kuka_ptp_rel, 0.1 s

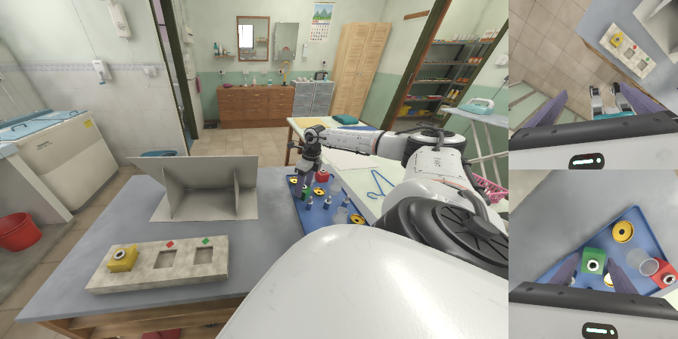R joints 101 98 -112 83 -90 78 -10, 307 -644 41, 0 0 -100, -8 -100 0, 70. L joints 141 23 -111 83 -45 98 -126, 426 112 391, 0 0 -100, 0 -100 0, 128. Torso joints 369. Base. Head -52 34. Camera 125 -69 536, 51 -65 -57, -78 -62 0

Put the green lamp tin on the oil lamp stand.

R: GRIP(41.7)
